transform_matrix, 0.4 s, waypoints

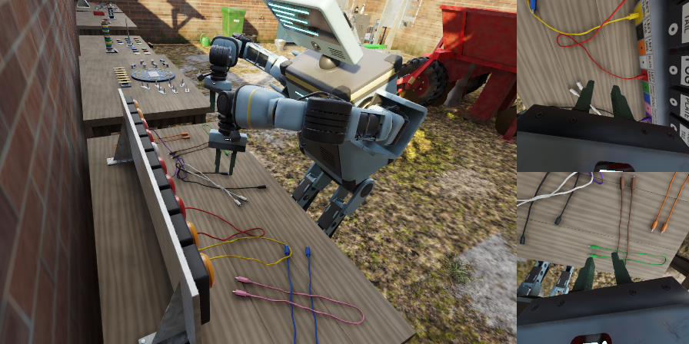R 380 -324 226, 8 2 -100, 42 -91 2, 32. L 504 64 185, 18 18 -97, 89 -46 8, 32. Base. Camera 791 727 686, -44 -70 -57, -88 47 9
right matrix: 0.907 0.415 0.077 0.380 0.415 -0.910 0.016 -0.324 0.076 0.018 -0.997 0.226; gripper: 0.032
left matrix: 0.427 0.886 0.181 0.504 0.872 -0.456 0.178 0.064 0.240 0.082 -0.967 0.185; gripper: 0.032
base: 0.000 0.000 0.000

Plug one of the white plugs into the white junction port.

right matrix: 0.909 0.407 0.086 0.380 0.407 -0.913 0.020 -0.324 0.087 0.017 -0.996 0.226
left matrix: -0.030 1.000 0.004 0.461 0.966 0.028 0.258 0.047 0.257 0.012 -0.966 0.170
base: 0.000 0.001 0.000
